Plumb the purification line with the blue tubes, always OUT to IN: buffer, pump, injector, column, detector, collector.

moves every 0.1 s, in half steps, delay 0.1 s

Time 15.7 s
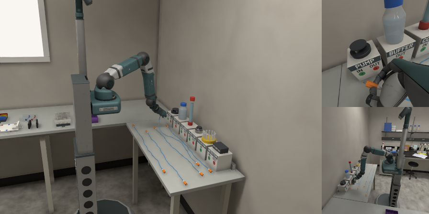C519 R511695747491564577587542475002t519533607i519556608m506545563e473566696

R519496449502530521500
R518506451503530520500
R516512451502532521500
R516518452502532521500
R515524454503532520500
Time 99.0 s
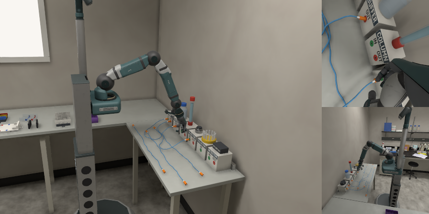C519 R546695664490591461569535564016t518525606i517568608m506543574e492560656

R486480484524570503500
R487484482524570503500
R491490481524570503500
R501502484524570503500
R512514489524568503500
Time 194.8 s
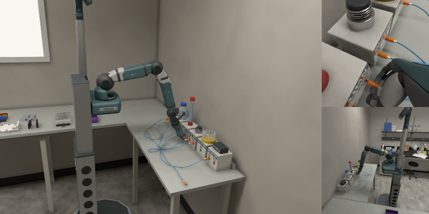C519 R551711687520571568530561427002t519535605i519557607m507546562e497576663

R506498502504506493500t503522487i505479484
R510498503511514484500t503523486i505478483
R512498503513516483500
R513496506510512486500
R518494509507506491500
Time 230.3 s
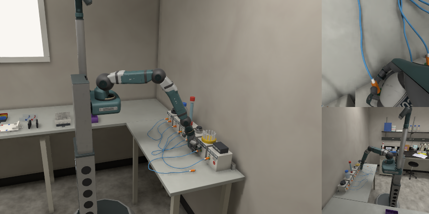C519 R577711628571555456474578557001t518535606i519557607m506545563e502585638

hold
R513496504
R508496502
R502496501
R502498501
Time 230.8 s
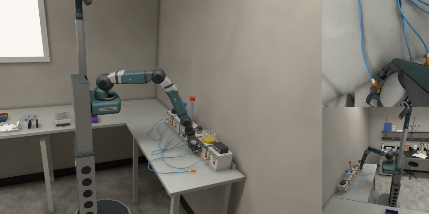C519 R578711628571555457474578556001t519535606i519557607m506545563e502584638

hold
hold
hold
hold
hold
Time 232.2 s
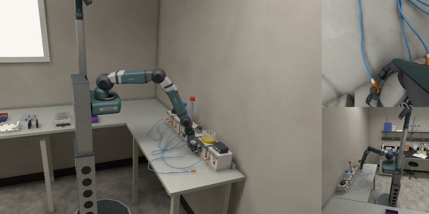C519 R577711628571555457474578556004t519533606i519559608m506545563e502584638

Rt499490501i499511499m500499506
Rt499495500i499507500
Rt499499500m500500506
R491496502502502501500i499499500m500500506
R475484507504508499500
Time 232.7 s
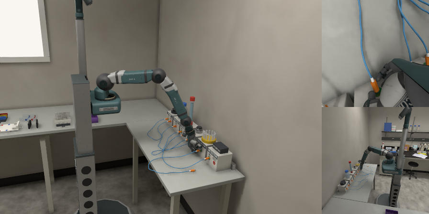C519 R578710628571555457474578556017t518525607i518569608m506544569e502584638

R464474510511520499500
R466472509521542500500m500500501
R476476504529560500500m500500501
R482478499531568500500
R483476495532570499500
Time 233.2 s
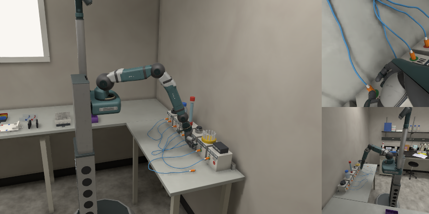C519 R570705630558561446493570571015t517526606i517568607m506544574e500576639

R485474494532572499500
R486476492532572499500
R487478488532570499500
R487476486532570499500
R485476485532570499500
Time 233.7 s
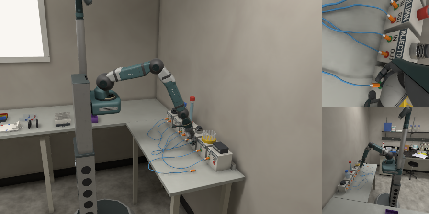C519 R565699627520578441544547576015t517526606i517568607m506544574e498569637

R485476485530570498500
R486478484530570498500
R487478482530572498500
R485478481530572498500
R487482482530570496500
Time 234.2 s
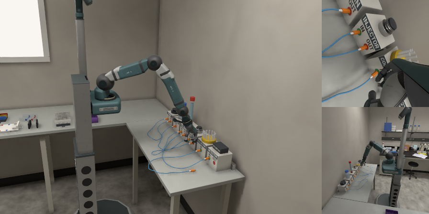C519 R559693624486593466589527538015t517526606i517568607m506544574e494561632

R494492484530570496500
R504504485530570496500
R513514489531570494500
R516522494531570494500
R518524497531570494500
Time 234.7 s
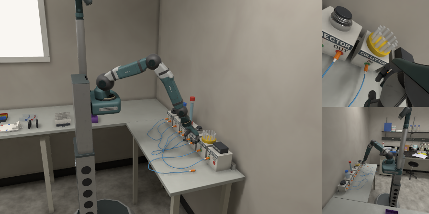C519 R559693622480598501597520487015t517526606i517568607m506544574e494562628

R520524497533570495500
R517524499533570493500
R517526499531570492500
R515528500533570493500
R514526502533568493500
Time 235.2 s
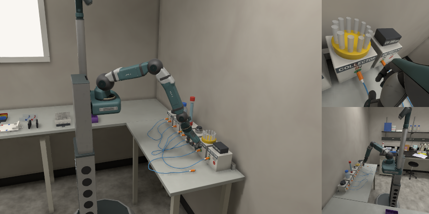C519 R564699623498592538573527437015t517526606i517568607m506544574e497569626

R513524504531566492500
R515524506529558494500
R516524511522540496500
R516520511513524498500
R509512507
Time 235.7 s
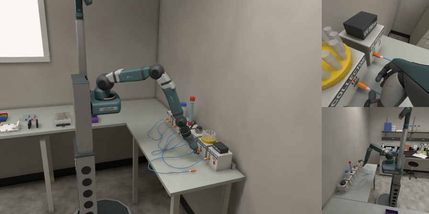C519 R570706625529579554534544417015t517526606i517568607m506544574e499576627

R502504501
R501498498500500500500
hold
R500500500
R501504502
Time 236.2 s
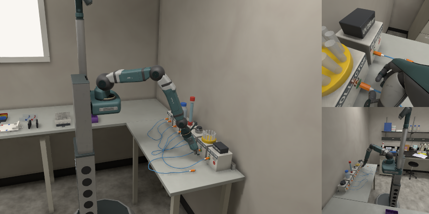C519 R571707626531578555530546417015t517526606i517568607m506544574e500578628

R510512509500498500500
R517518515500496500500
R516522517
R508520515500498500500
hold
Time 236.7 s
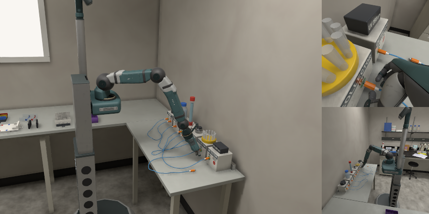C519 R574711629530578555532546417015t517526606i517568607m506544574e501582629

hold
Rt500504500i500497500
Rt500505500i500495500
hold
Ri500495500
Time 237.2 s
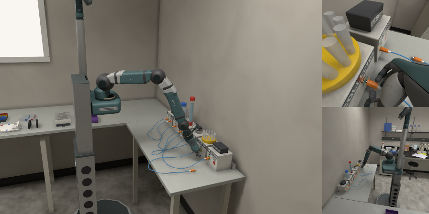C519 R574712630530578555532546417011t517528607i517566608m506544574e501583630

Rt500502500i500495500
Ri500495500
Rt501502500i501495500
Rt501503500i501495500
Rt500504500i500500499
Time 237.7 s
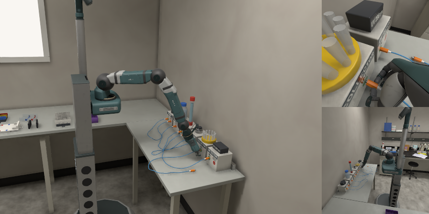C519 R574712630530578555532546417004t518532607i518559608m506544574e501583630

Rt500506496i501493496m500500499
R502500501t502516490i503484489m500500497
Rt503523484i505477483
Rm500500497
Rt503524485i505476483m500500497
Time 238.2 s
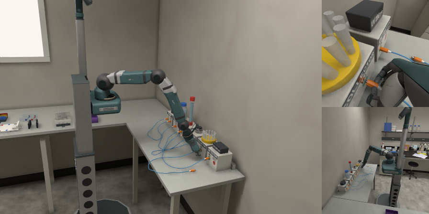C519 R574712630530578555532546417001t518535605i519557607m506544572e501583630

Rm500500497
Rt504523484m500500497
hold
Ri506476481m500500497
R502496501
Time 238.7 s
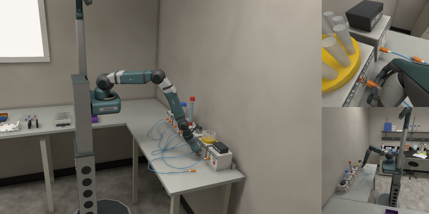C519 R574712630530578555532546417000t517535606i518557608m506544567e501583630

R504492501502502501500m500500497
R505492504502506492500
R509492507503510482500
R514492508503508482500m500501498
R521490512501502490500
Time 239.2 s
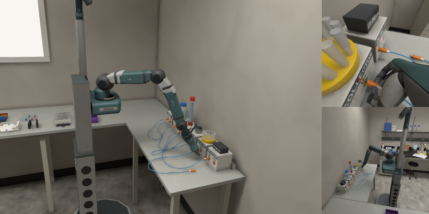C519 R574711630539574555531546417000t518536606i518558609m506544564e501583630

R529488514499498496500
R534486518499496498500
R529490514
hold
hold
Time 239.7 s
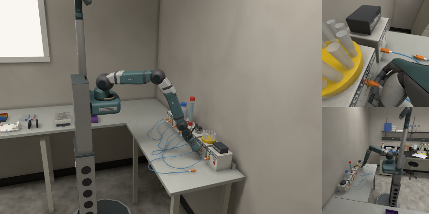C519 R576711631539573556532546417000t515538604i518559609m506545562e501584631

R523488513
R523490515
R521492514
R513496506
R503498497499500498500
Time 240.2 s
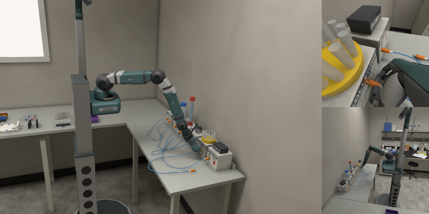C519 R576711631539573556532546417000t515538603i518560609m506545562e501584631

R498500493
R496500493498500499500
R495500495
R497500495
R497500495500502500500
hold
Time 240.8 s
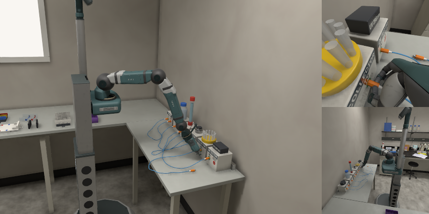C519 R576711631540573555532545417000t517536605i518558609m506545562e501584630

R497498495
Rt503521488i505479484
Rt501509495i502490494
R497498495500500500500t500499500i500501500
R497500497t501497500i500503500
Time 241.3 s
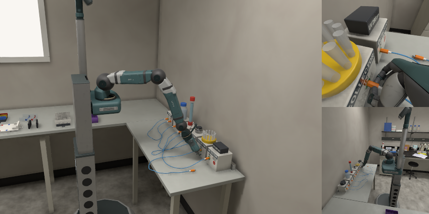C519 R576711630540573555532545417001t517535606i518558609m506545562e501583630

R496500499t501495500i500504499
Rt500490501i499511499m500499504
Rt500490502i499509499m500499506
Rt500496500i499505499m500501507
Rm500500506
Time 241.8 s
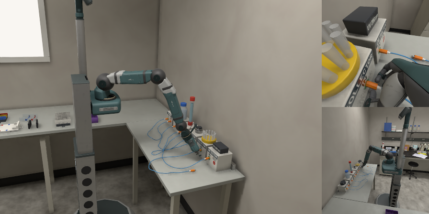C519 R575711630540573555532545417015t517526607i517568608m506544566e501583630

Rm500500505
Rt500501500m500499504
hold
hold
R484482483500502500500m500500501
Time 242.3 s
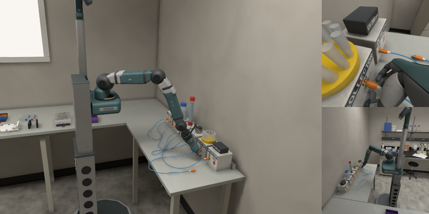C519 R575711630540573555532545417015t517526606i517569608m506543573e501583630

R468464466499504498500m500500501
R459450447494502492500
R456446434487498488500
R459448424483496487500
R461456418483498487500
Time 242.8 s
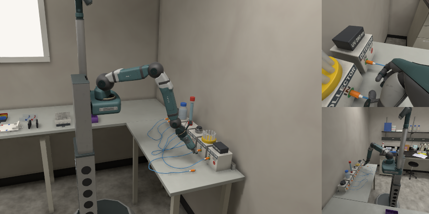C519 R567700617545574550534537414015t517526606i517569608m506543574e497572624

R461472412481500486500
R459492409480502488500
R461520412480502490500
R463544417478500490500
R471558427477500492500
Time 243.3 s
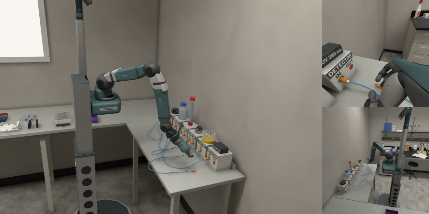C519 R556698594554576536537518409015t517526606i517569608m506543574e493569611

R478564440479498492500
R490562462481496493500
R501554482487494496500
R504532493492496498500
R501510496
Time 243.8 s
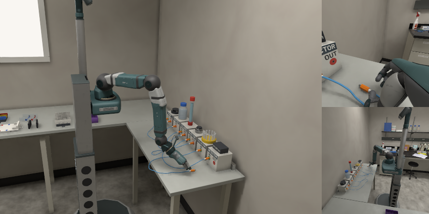C519 R554713583557578526541501409015t517526606i517569608m506543574e494587603

hold
hold
R516508501
R531518500500498500500
R535528502500496500500
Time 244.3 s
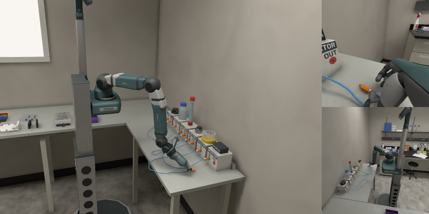C519 R557716583557578526541500409015t517526606i517569608m506543574e494591603

R531534500
R518534501
R508528500
R502516499
hold
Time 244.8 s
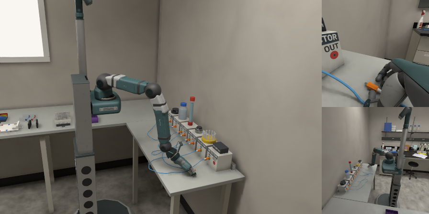C519 R562722583557578527542500409015t518526606i517568607m506543574e495599604

Rt499505500i500496500
Ri500496501
hold
Rt499504500i500496501
Ri500496501
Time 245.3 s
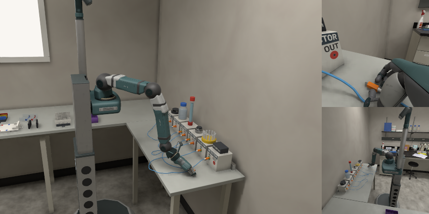C519 R562722583557578527542500409011t519528607i518565607m506543574e495599604

Rt499499500i501495501
Rt499497500i501495501
Ri500495500
Ri500495500
Ri500495500
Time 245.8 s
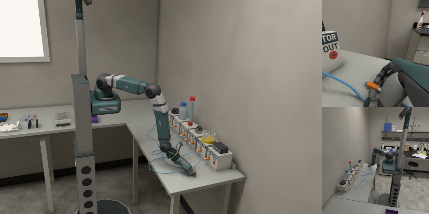C519 R562722582557578527542500409007t519528606i519558607m506543574e495599604

hold
Rt499499500i500501500
Rt500510496i502492495m500500498
Rt501520491i504484489m500500497
Rt502526486i505478483m500500497
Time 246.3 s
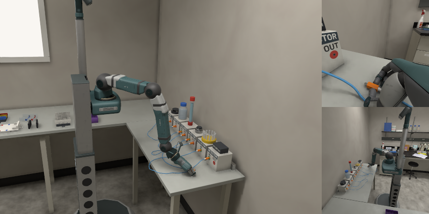C519 R562722583557578527543500409004t519530605i520554607m506544573e495599604

Rt502526486i505477483m500500497
R499506498t502525484i506476482m500500497
R498500499t502525483i506475481m500500497
R500492500t502526482i506475479m500500497
R500480500
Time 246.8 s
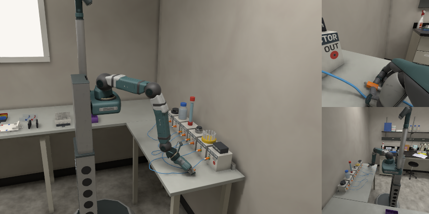C519 R562721583557578527543500409001t520534607i518555609m507544568e495598604

R496468501t502525483i507474479m500500497
R492458500t501521486i505476483m500500497
R488460497t500517489i504480486m500500497
R490468497500502500500t500513492i504483489m500500497
R492480500m500501498
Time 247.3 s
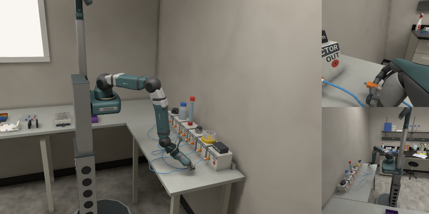C519 R559712582557578526542500409001t519534607i519556610m507544564e494588603

R498490501
hold
hold
R500500500
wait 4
R507476498507504504500
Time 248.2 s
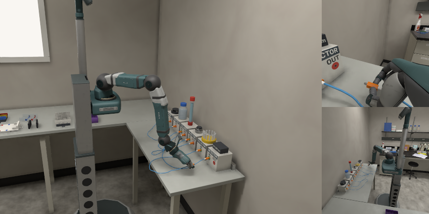C519 R559711582557578526542500409002t519533607i518555610m507545562e494587603

R519458499514506508500
R551472504521506514500t501514491
R582500511524506517500t500513492
R595516517524506517500t501514491
R588520521520506516500t501517490i505480486
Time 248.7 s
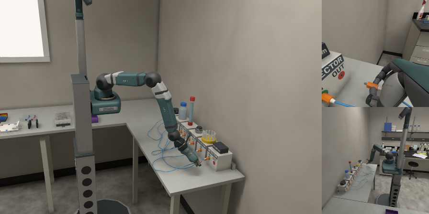C519 R572707584550579536536519408002t519533607i518555610m507545562e495583606

R569518520513502512500t501520488i505478484
R551516517505498505500t502522485i506476481
R526510510t502524483i506474479
hold
R500500500t501520487i505477483m500501499
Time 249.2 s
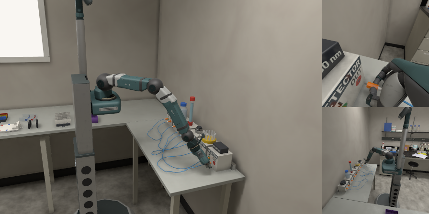C519 R586711588545579542533529410002t519533607i518555610m507545562e498594611

Rt501517490i504481487m500501498
R500500500t501513492i504484489m500501499
R502500501500500500500
R508500502504502501500i504484489m500500501
R513500504506504502500
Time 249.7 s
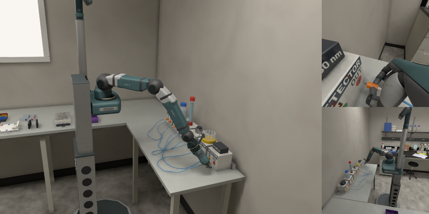C519 R586711588545579542533529410002t519533607i518555610m507546561e498594611

R516500502
R513502504
R512500503
R510498503
R506500502
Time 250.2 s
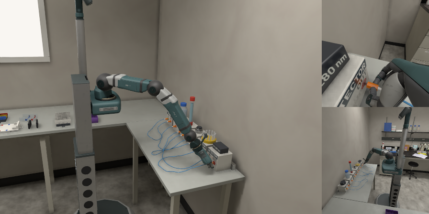C519 R590711589545578543532531410002t519533607i518555610m507546562e498597612

Rt501515491i504483488m500499501
Rt501517489i504480486
Rt502520488i505478484
R504498501t502523484i506475480
R507496504498496499500t503525482i506474478
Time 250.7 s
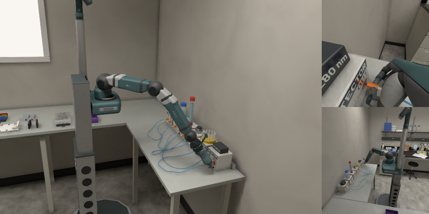C519 R590711589545578543532531410002t518533607i519555610m507545563e498598612

R512494508495494496500t503526481i507473476
R520494512497494497500
R523494515
R526492518499496498500
R529494523498496499500
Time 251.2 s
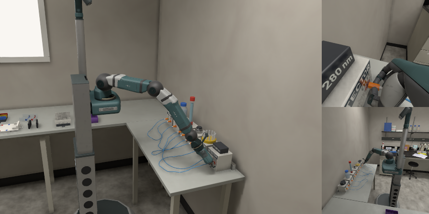C519 R592710590545578543534530411001t515536606i518557610m507545563e499599613

R528494520498496499500
R521494514
R520492512
R519490514
R518492516
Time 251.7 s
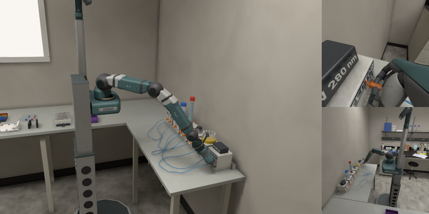C519 R593711591545578544535530411000t515536605i518558610m507545563e499599613

R517494513t506523484
R509496505
R499498498498500499500
R494500492
R493500494498500499500
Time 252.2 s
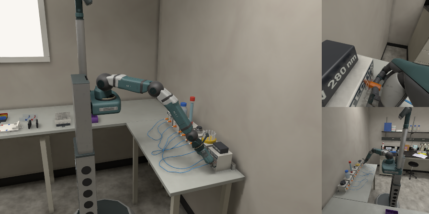C519 R593711591545578543535529411000t516536606i518558610m507545563e499599613

R493500494
R495500494500500500500
hold
R495500496
Rt503520487i505477484
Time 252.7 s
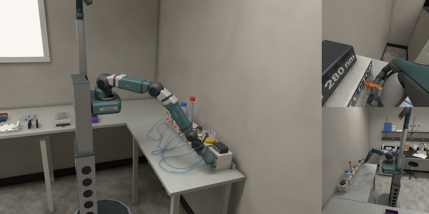C519 R592711591545578543535529411001t516535606i518557610m507545563e499599613

Rt501508496i502491496
Rt500499500i500501500
R494500498t500497499i499504499
Rt500496499i499506499
R499500502t499489499i498514497m500499505
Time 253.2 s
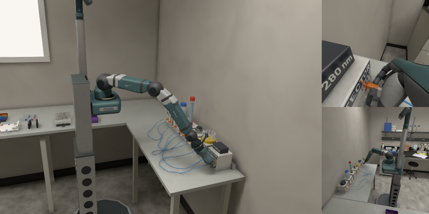C519 R591711590545578543534529411006t517531607i518560610m507545563e498598612

Rt500488501i499510498m500498507
Rt500495500i499505499m500499509
R499500502t501502500
Ri500499499m500501504
R500500500i500499499
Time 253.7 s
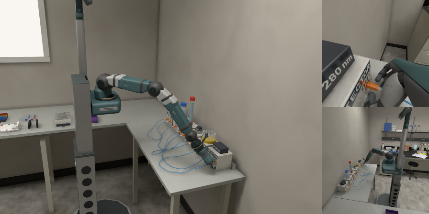C519 R592711590545578543534529411016t517525607i517568608m507544573e498598612

hold
Rm500500501
R497498497
R480482488500502500500
R463464477500504500500
R444452470497504503500
R432448468496500507500
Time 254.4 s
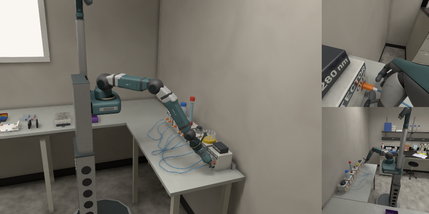C519 R588707588546578542533529410016t517525607i517568607m507544574e498592611

R423446470495500509500
R418448473495500509500
R420454475495498509500
R423458478495498509500
R437466480498500508500
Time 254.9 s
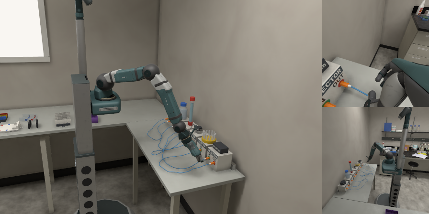C519 R568694580541583538531527409016t517525607i517568607m507544574e491570606

R452474486498500506500
R473486492
hold
hold
hold
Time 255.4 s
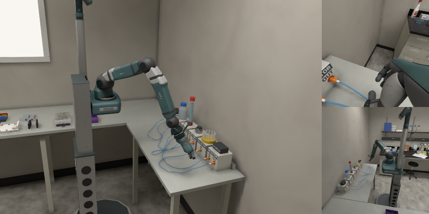C519 R557688577538585537530526408016t517525607i517568607m507544574e486562604

R498500499
hold
hold
hold
hold
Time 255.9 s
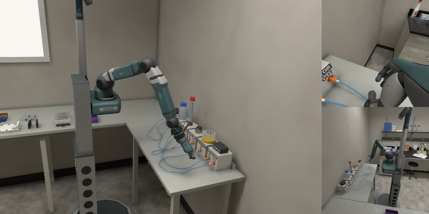C519 R557688577538585537530527408016t517525607i517568607m507544574e486562604

hold
hold
hold
hold
hold
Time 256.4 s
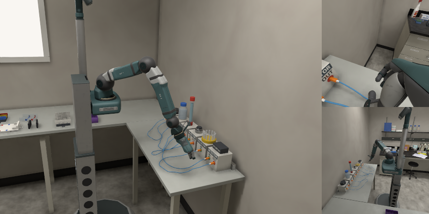C519 R557688577538585537530527408016t517525607i517568607m507544574e486562604

done
